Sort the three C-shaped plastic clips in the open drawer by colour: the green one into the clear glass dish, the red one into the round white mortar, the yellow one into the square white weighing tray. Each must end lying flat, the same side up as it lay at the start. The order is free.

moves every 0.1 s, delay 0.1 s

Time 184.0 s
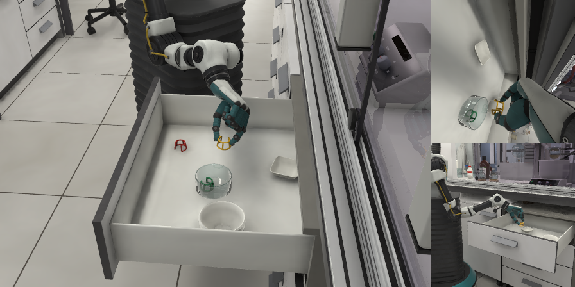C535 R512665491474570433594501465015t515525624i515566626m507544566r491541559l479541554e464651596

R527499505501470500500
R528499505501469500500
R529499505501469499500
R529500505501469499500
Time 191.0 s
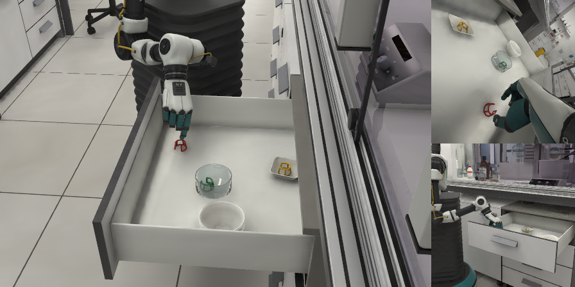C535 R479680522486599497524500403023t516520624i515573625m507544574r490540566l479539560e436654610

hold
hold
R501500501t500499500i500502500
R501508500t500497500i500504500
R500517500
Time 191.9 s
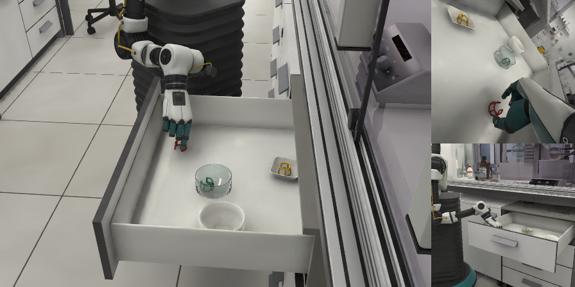C535 R479688522487599497523500403027t515518624i515576625m507544574r490540566l479539560e436654612

hold
hold
hold
Rt500506500i500496500
hold
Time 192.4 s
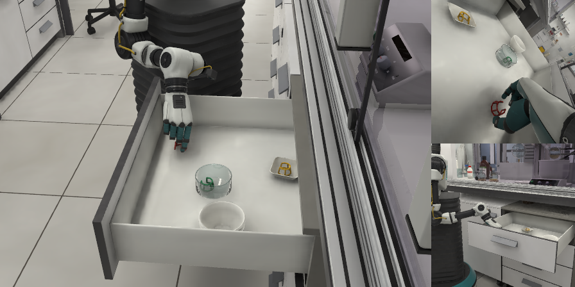C535 R479689522487599497523500403027t515518624i515576625m507544574r490540566l479539560e436655613

Ri500496500
Rt500504500i500496500
Rt500504500i500496500
Ri500496500
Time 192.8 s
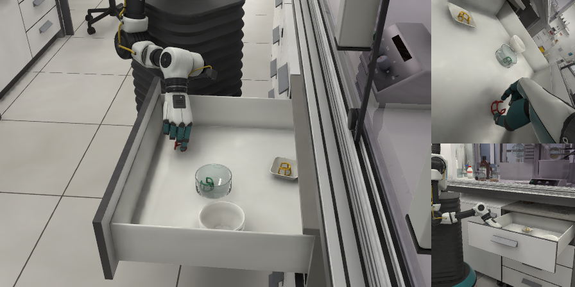C535 R479689522487599497523500403018t516524624i515571625m507544574r490540566l479539560e436655613

Rt499504500i499496500
Rt499501500i499501500
Rt500504499i500497499r500500499l500500499
Rt501505499i501495499m500500497r500500497l501500497
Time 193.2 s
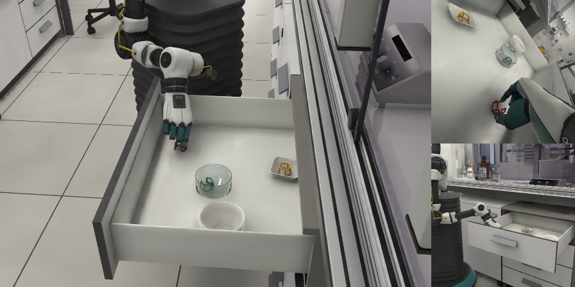C535 R479689522487599496523500403016t515526625i515570625m507544574r490540566l479539560e436655613

R501493499t501506499i501493499
R502482496m500500497r500500497l501501497
R505470489m500500497r500500497l500500497
R509460479m500500497l500500498
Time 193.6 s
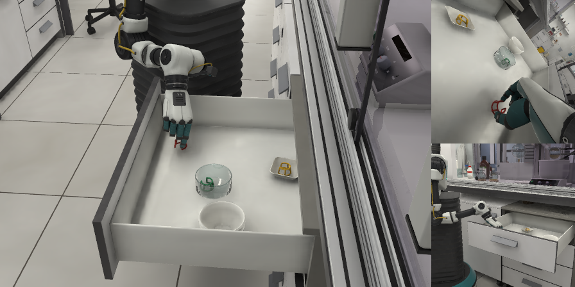C535 R480685521487599496523500403014t515527625i515568625m507544571r490540563l479539556e436654611

R511453472m500500497r500501498l500501498
R512446469
R512444471
R512442473500501501500m500500499r500501498
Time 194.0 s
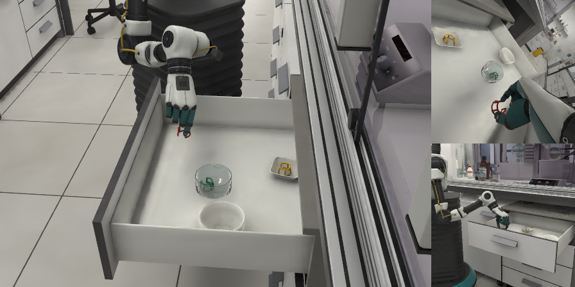C535 R484667510487599496523500403014t515527625i515568625m507544567r490541560l479540554e441652597

R511442474
R511441474500501500500
R511443472
R512444470
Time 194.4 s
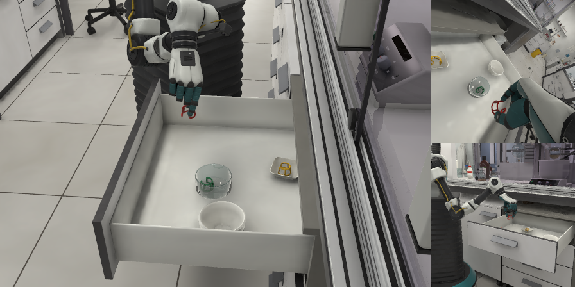C535 R488645499486599497522500402014t515527625i515568625m507544566r490541559l479540554e452646579

R514449465500501500500
R516457460
R519473454
R520493449499501500500
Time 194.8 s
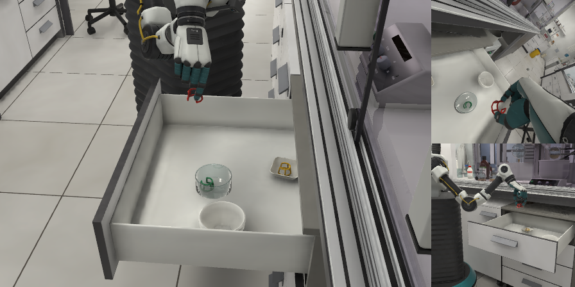C535 R494626484486599498521501402014t515527625i515568625m507544566r490541559l479540554e465632563

R520512448
R519522450499501500500
R518521455499501500500
R516512461498501500500
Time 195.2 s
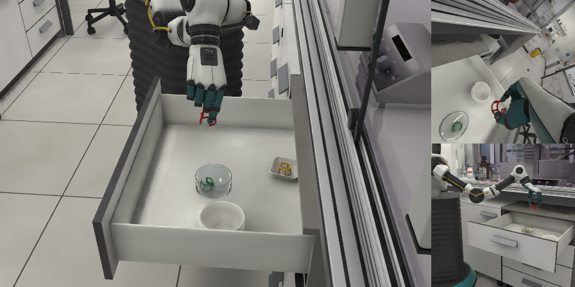C535 R502631463486599499519502402014t515527625i515568625m507544566r490541559l479540554e475619554

R514502468
R511495475
R507493485
R503495494
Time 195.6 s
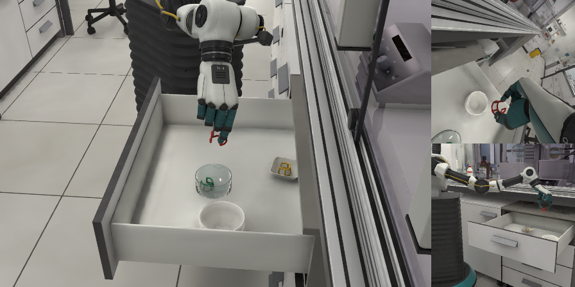C535 R507632450486599498519501402014t515527625i515568625m507544566r490541559l479540554e482604549

hold
hold
hold
hold
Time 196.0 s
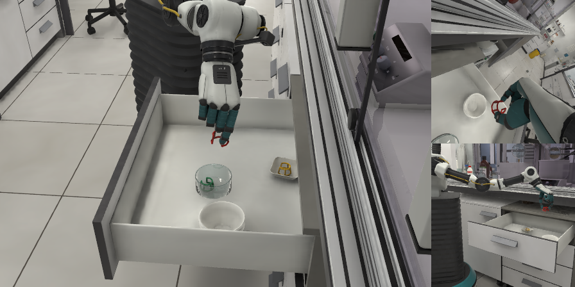C535 R507632449486599497519500402014t515527625i515568625m507544566r490541559l479540554e483601548

hold
hold
R500498503
hold
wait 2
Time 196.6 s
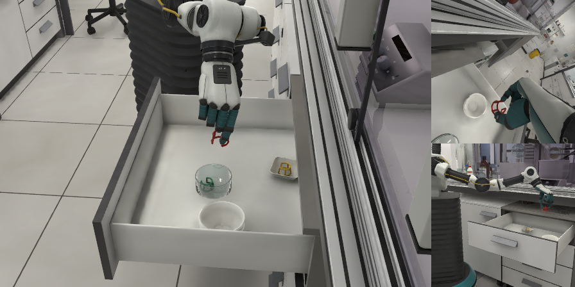C535 R507632449486599497519500402014t515527625i515568625m507544566r490541559l479540554e483601548

R500500502
R500507502e501507498
R500516502e501518497
R500525502501500501500e501527496
R500526501e501531496
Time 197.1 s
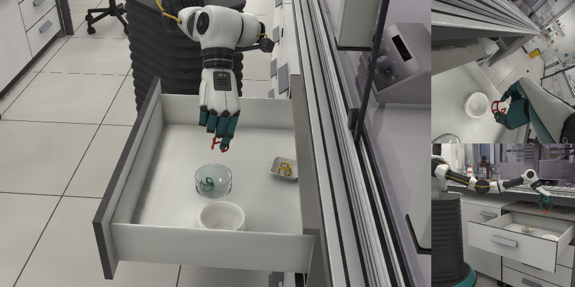C535 R507637450486599498519500402014t515527625i515568625m507544566r490541559l479540554e483605548

R500525501e500533496
R499521501e500532496
R499519502e500531495
R500518502e500530495
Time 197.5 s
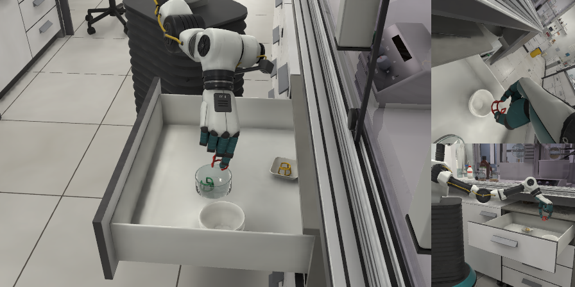C535 R507648449485599498519501402014t515527625i515568625m507544566r490541559l479540554e483619547

R500519502e501530495
R500518501e501529494
R499517501e501529494
R499517502e501530494
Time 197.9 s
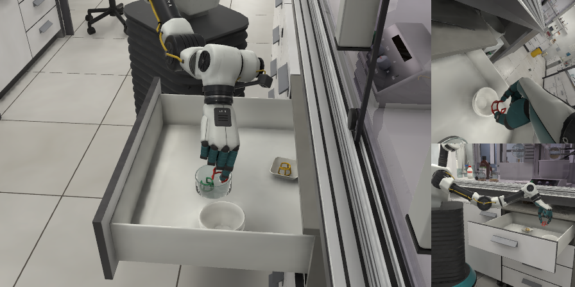C535 R507656449485599498519501402014t515527625i515568625m507544566r490541559l479540554e483631546

R500515502e501529494
R500511502e501528493
R500504502500500499500e502522493
R500497501
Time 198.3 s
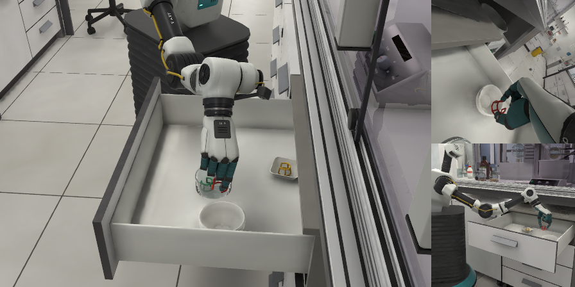C535 R507663449485599498519501402014t515527625i515568625m507544566r490541559l479540554e483644544

hold
hold
hold
hold
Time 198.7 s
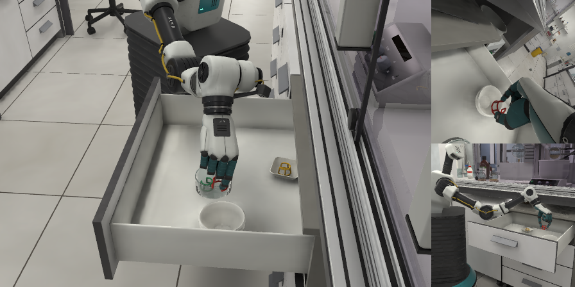C535 R507662450486599498519500402014t515527625i515568625m507544566r490541559l479540554e484647542

R500507495
R500514489499500500500
R500520483
R500521482499501500500
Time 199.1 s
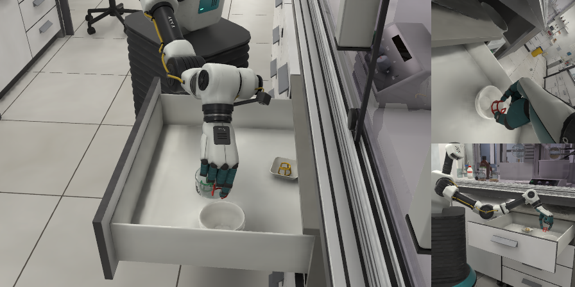C535 R507666446486599498519500402014t515527625i515568625m507544566r490541559l479540554e484646542

R500518484
R501514488
R501507494
R500502499
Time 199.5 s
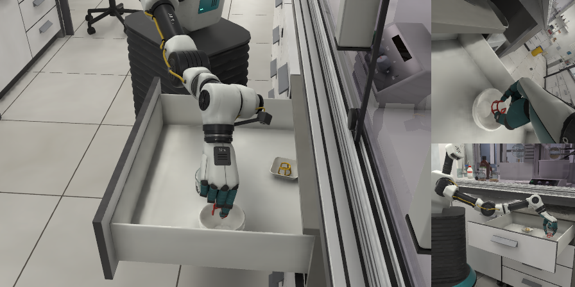C535 R508673440486599498518500402014t515527625i515568625m507544566r490541559l479540554e485641540

hold
hold
hold
R500508502
R500518502
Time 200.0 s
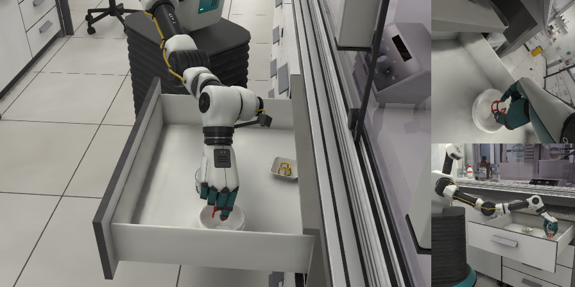C535 R508674439486599497518500402014t515527625i515568625m507544566r490541559l479540554e486640540

R501526503500499500500
R501525502
R500522502
R500516502
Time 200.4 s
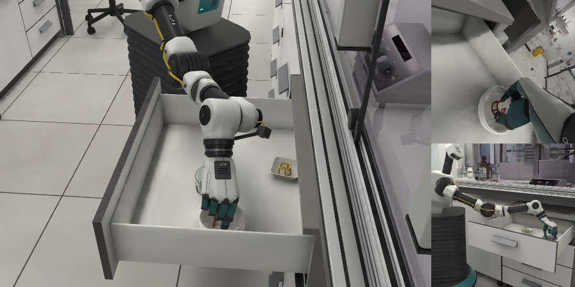C535 R508683440486599497519500402014t515527625i515568625m507544566r490541559l479540554e485642541

R500508502
hold
hold
Rt501504499i500496499
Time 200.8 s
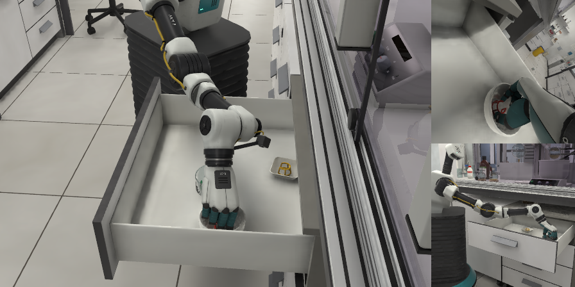C535 R508688439486599497519500402014t515527625i515568625m507544566r490541559l479540554e486643541

Rt500501500i500499500
Rt500499500i500501500
Rt500497500i500503500
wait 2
R499496502
R499491502
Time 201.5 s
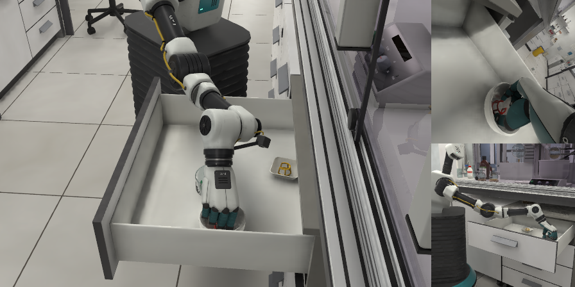C535 R508688439486599497519500402018t515524625i515570625m507544566r490541559l479540554e485643541

R499484502i500501500
R500477502t500499500i500499500m500500503r500500502l500500502
R500474502m500500505l500500503
R500475502m499500506
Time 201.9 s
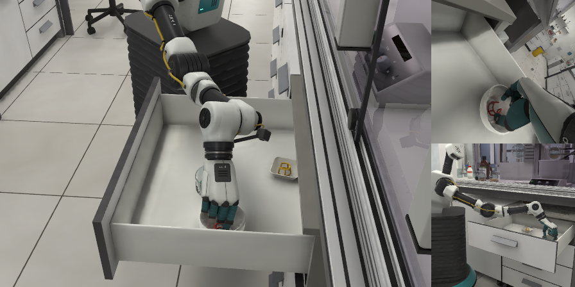C535 R508682439486599497519500402019t515524625i515571625m507544568r490541560l478540555e485643541

R499478502m499499504r500500502
R499485502m499500502l500500502
Rm500500502r500500502
Rr500500502
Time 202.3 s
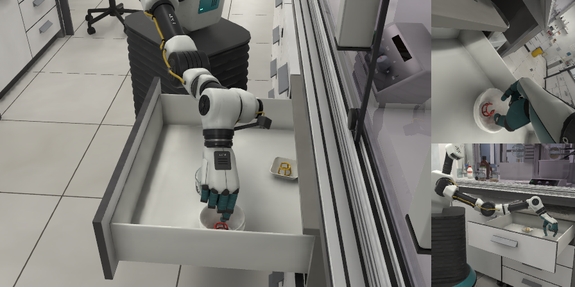C535 R508675440486599497519500402019t515523625i515571625m506543573r490541562l478540557e485641540

Rr500500502
R500498502r500500502l500499501
R500491502t500488500i500512500
R500480502t500481500i500519500r500499501l501499501
R500465503r500499501
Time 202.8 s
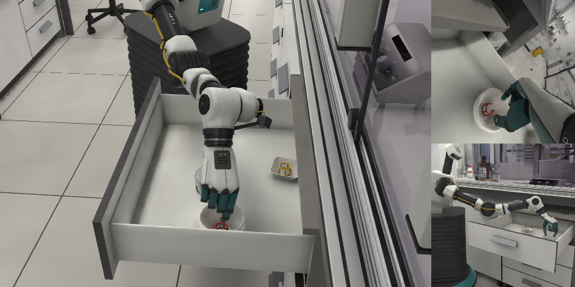C535 R508674440486599497519500402027t515518625i515576625m506543574r490541565l478539559e485641540

R499453504
R498449508
R497454513
R496469518
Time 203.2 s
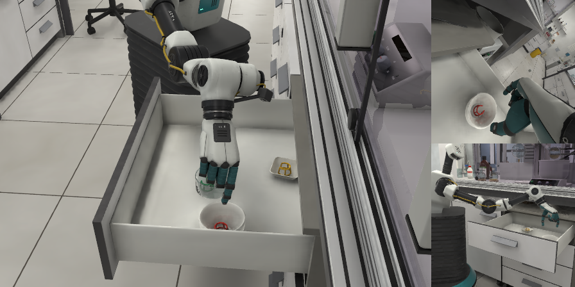C535 R507657441486599497519499402047t515504625i515589625m506543574r490540566l479539559e486636538

R495486521
R495498518
hold
hold
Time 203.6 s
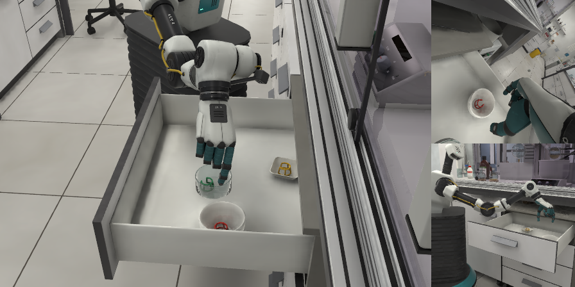C535 R506652448486599497519499402047t515504625i515589625m506543574r490540566l479539560e484641540

R501498502
hold
hold
hold
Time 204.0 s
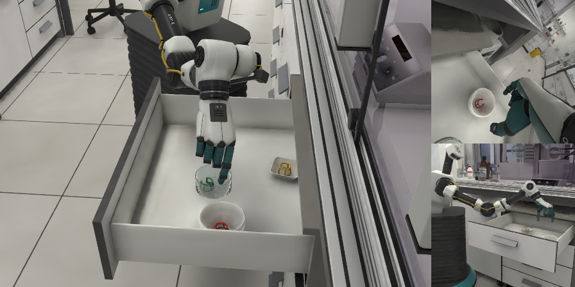C535 R506652448486599497519500402047t515504625i515589625m506543574r490540566l479539560e484641540

hold
hold
hold
hold
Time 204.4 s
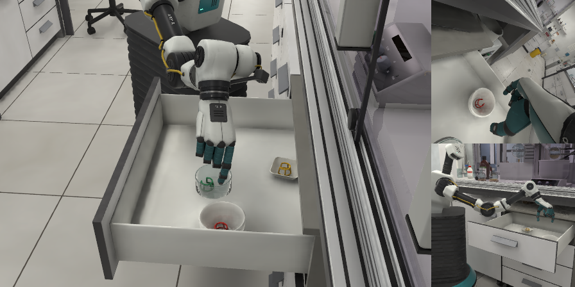C535 R506652448486599497519500402047t515504625i515589625m506543574r490540566l479539560e484641540

hold
hold
hold
hold
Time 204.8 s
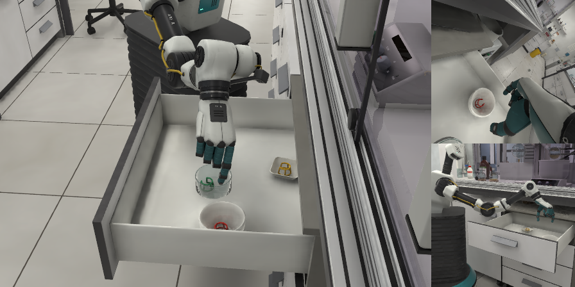C535 R506652448486599497519500402047t515504625i515589625m506543574r490540566l479539560e484641540

done
